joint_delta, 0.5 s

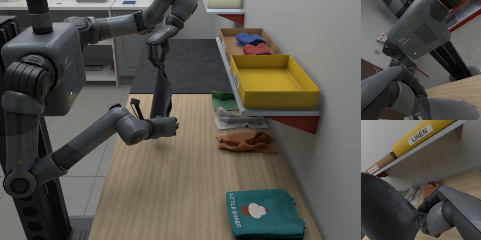R joints -14 19 -16 140 46 -58 49, 441 -46 171, -4 90 -43, 100 1 -7, 0, tips 16 44 121, 24 56 124, 6 56 124, -13 51 121. L joints 75 51 -38 107 133 -102 -71, 420 40 358, 5 -12 -99, 90 44 -1, 0, tips 15 -44 121, 24 -54 124, 6 -54 124, -13 -49 121. Torso joints 681. Base. Camera 477 -1061 782, 1 86 -51, 100 -1 0

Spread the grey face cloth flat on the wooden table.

R602516545543464253546500t506530483i498479490m500490496r500500500 L453578512575477585595500t507470483i498519490m500512494r500500500 B500500500
